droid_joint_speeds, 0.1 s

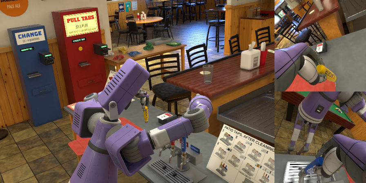R joints 126 26 -111 75 142 -92 -107, 456 -85 309, 1 -2 -100, -87 50 -2, 22, tips 16 25 124, 24 61 125, 6 62 125, -10 40 61. L joints 91 66 -56 114 56 -94 64, 504 323 336, 0 -1 -100, -91 -42 1, 22, tips 15 -27 124, 24 -65 125, 6 -65 125, -10 -43 55. Torso joints 480. Base. Camera -504 -1070 1143, 52 77 -37, 80 -59 -8

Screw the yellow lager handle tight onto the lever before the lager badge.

[0.18, 0.75, -0.06, 0.93, -0.18, 1.45, 1.83, 0.93, 0.000, 0.000, 0.000, 0.000, 0.000, 0.000, 0.000, 0.000, 0.000, 0.000, 0.010, -0.027, 0.00, 0.00, 0.00, 0.00, 0.00, 0.00, 0.00, 0.93, 0.000, 0.000, 0.000, 0.000, 0.000, 0.000, 0.000, 0.000, 0.000, 0.000, 0.000, 0.000, 0.000, 0.000, 0.000, 0.00]
